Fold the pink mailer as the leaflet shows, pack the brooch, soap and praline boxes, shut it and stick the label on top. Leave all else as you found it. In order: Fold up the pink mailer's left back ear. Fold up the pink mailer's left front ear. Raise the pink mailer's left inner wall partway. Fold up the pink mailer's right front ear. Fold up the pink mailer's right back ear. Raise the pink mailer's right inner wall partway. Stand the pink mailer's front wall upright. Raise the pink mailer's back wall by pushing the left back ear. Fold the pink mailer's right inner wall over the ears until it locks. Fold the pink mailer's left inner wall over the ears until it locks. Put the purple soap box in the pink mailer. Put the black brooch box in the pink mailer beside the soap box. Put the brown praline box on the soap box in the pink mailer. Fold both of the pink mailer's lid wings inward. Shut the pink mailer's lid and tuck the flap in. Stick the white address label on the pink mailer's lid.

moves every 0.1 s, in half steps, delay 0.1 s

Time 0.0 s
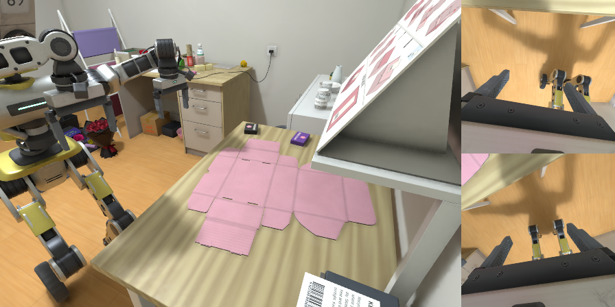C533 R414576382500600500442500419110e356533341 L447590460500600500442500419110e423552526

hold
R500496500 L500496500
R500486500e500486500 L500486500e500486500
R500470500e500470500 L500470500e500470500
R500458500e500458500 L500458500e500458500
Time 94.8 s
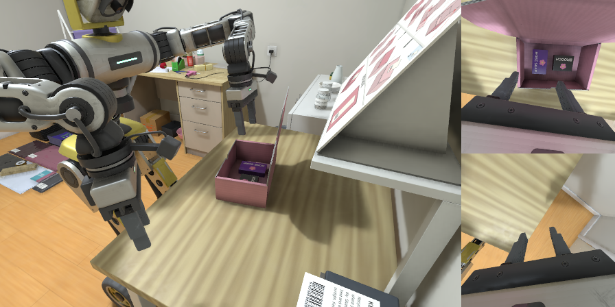C533 R464584311516598492530487405045e382523308 L514584409515598492455500411076e516521482

B515500455
B509500472
hold
R502498504 L500500504
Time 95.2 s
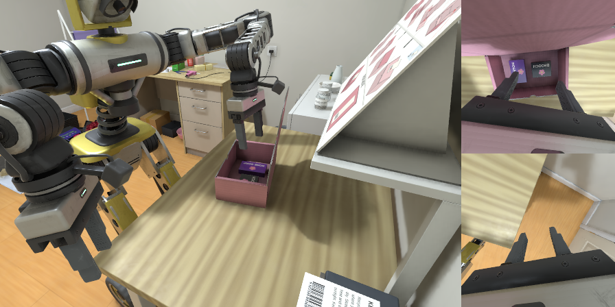C533 R454585302515598490519488403045e374523309 L515585394514599491445500417076e524521469

hold
hold
hold
hold
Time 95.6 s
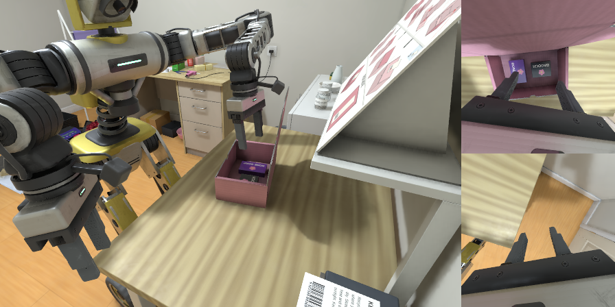C533 R454584303515598490519488403045e374523309 L515585395515598491445500416076e523521470

L499470537498502501500
L499440573496504500500
L505428590492506498500
L517434591491506496500
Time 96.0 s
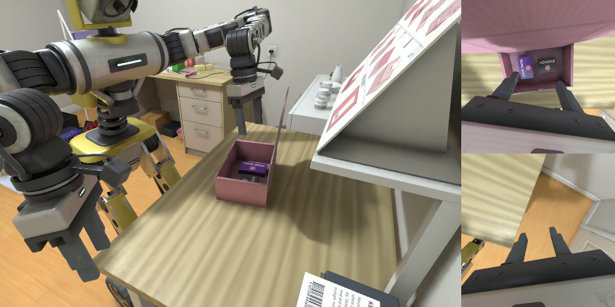C533 R454584303515598490519488403045e374523309 L516574407515598487443497418076e522518485

L532442589490504494500
L547450588486504491500
L564460581484504488500
L579474575483502484500e448530598
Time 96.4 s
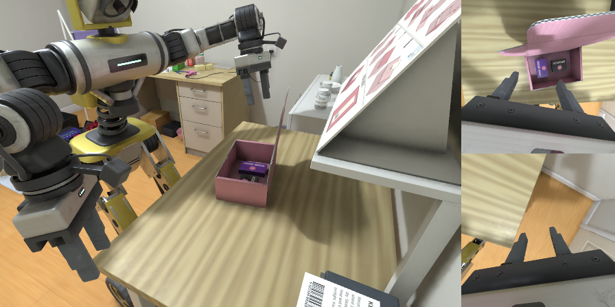C533 R454584303515598490519488403045e374523309 L526563426521595476440493420076e514522510

L593488563482500483500e451532581
L601500552482500480500
L608514540484498479500
L609524530484498479500
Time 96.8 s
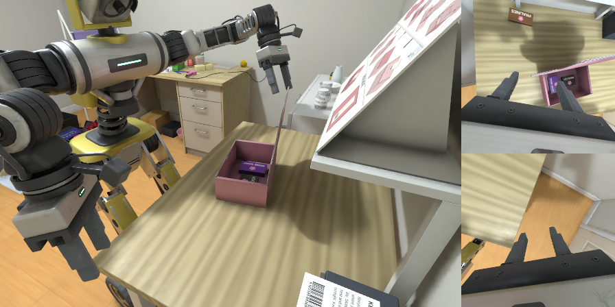C533 R454584303515598490519488403045e374523309 L547563438534587464439491421076e505530524

L609536516485498481500
L607546504488496482500
L602554491489496483500
L596562480491496484500
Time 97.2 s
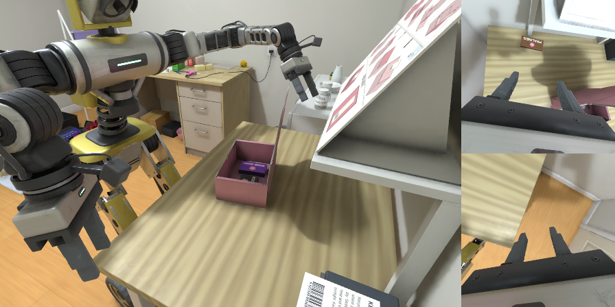C533 R454584303515598490519488403045e374523309 L570572439545578456439491421076e506533524

L589568470494496485500
L581574461498496488500e545504440
L572578452500494491500
L562576446501494493500
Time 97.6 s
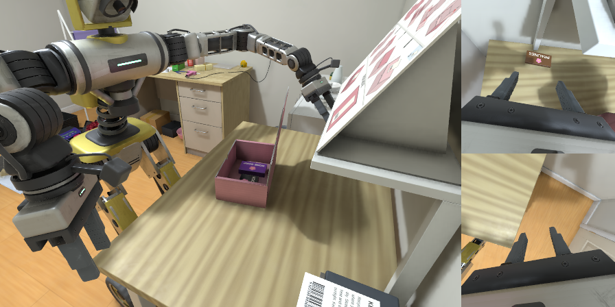C533 R454584303515598490519487403045e374523309 L588588432554572457441495419076e515534512

L545570449503496496500
L532558453505498497500
L523548458506498499500
L517540464504498500500
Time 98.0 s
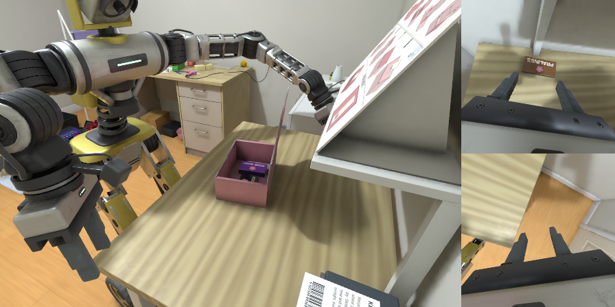C533 R454584303515598490519487403045e374523309 L596601423556573460443499418076e521539497

L509524479
L502508492500498500500
hold
L499500498
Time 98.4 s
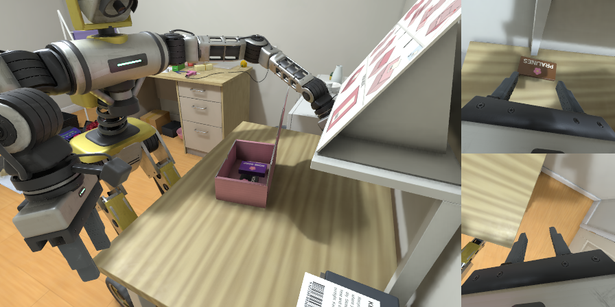C533 R454584303515598490519488403045e374523309 L598604420556573462444500417076e522540493

hold
hold
L515514490
L530530479
L534538475
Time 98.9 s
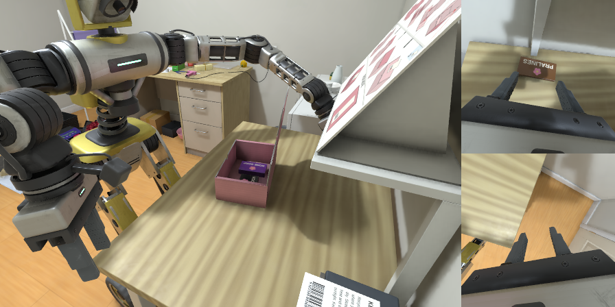C533 R454584303515598490519487403045e374523309 L600606419556573461444500417076e523542489

L535536477
L533534478
L530532479500498500500
L520524487
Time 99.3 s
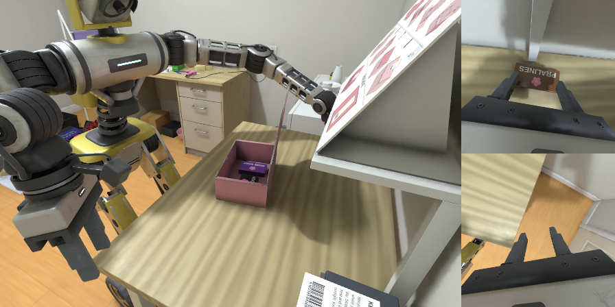C533 R454584303515598490519488403045e374523309 L607614414556573461444500417076e524549477

L509516495
L502510499
L500508500
L500506500
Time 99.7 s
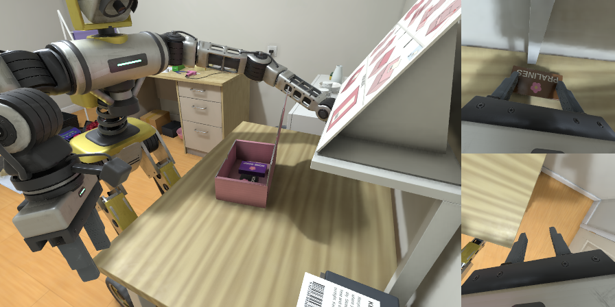C533 R454584303515598490519488403045e374523309 L609617412557573462444500417076e524552474

hold
hold
L493508508501506502500
L487508518501512502500e501494527
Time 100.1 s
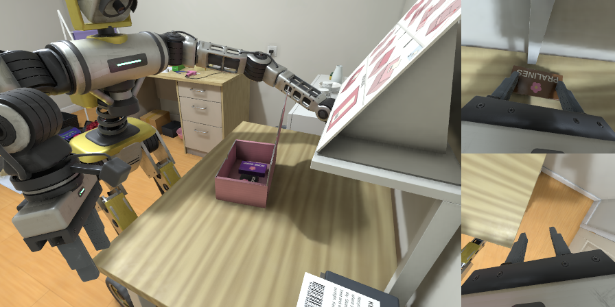C533 R454584303515598490519488403045e374523309 L609617413556573461443500418076e524552475

L479508529501516502500
L474508537501522502500
L470508541501526502500
L469508544501526502500
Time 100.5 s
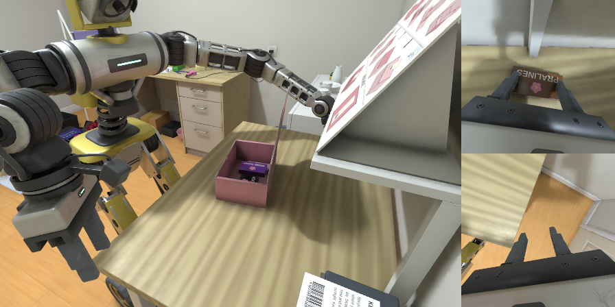C533 R454584303515598490519488403045e374523309 L604617419550573453431500427076e523551486

L467508545501528502500
L466508546501528502500
L466508546503528501500
L466508546504530503500
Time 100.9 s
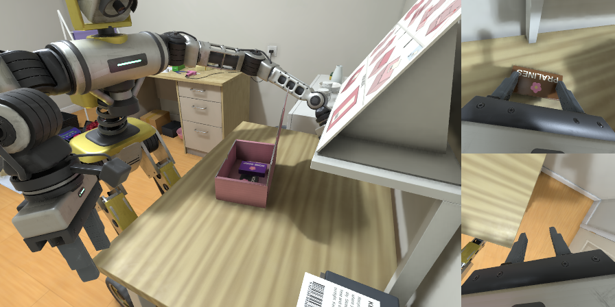C533 R454584303515598490519488403045e374523309 L597617428540572444418500442076e519553498

L468508547502530504500
L468508547501528502500
L467508545503528501500
L466508543503528501500
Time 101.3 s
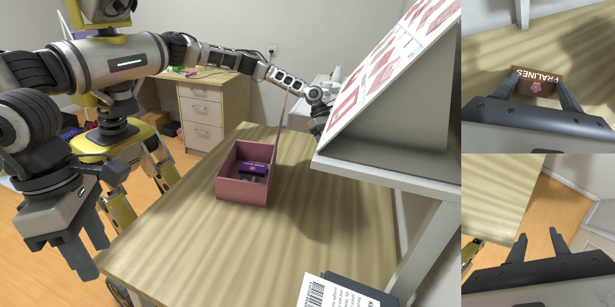C533 R454584303515598490519488403045e374523309 L591617437527573437408500460076e516555505

L468506542501528502500
L472506540501526502500
L479506532503520501500
L484502525503514501519
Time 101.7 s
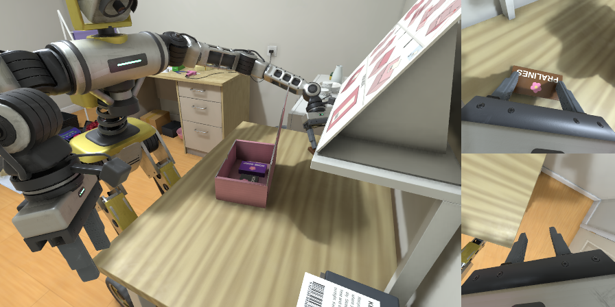C533 R454584303515598490519488403045e374523309 L586617445516572433403500477076e514555509

L488484516504504503500e499478514
L495466507505492504500e497470520
L500462504510472506500
L502472504516454512500
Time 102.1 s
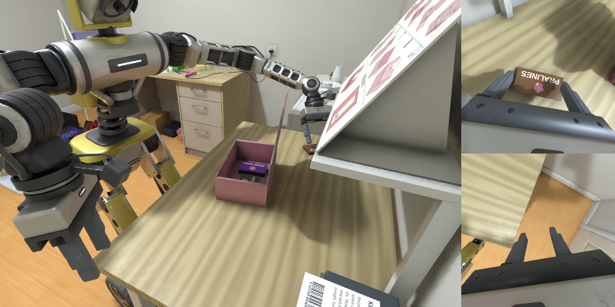C533 R454584303515598490519488403045e374523309 L584612447518576437405498470095e512550513

L499476503517444516500
L496476500517442518500
L493476499514440522500
L488478495512440526500
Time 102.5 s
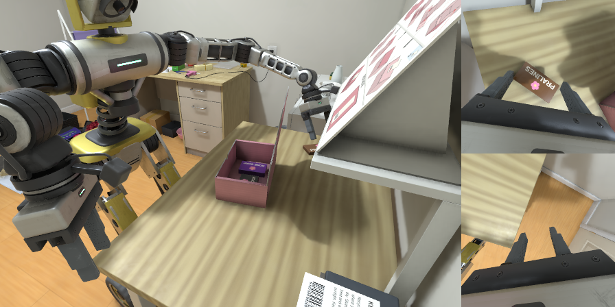C533 R454584303515598490519488403045e374523309 L584606447530586458426493433095e512544515

L484482491511440528500
L481488490511440528500
L481496490512442527500e521488464
L483504493513442525500e525486457
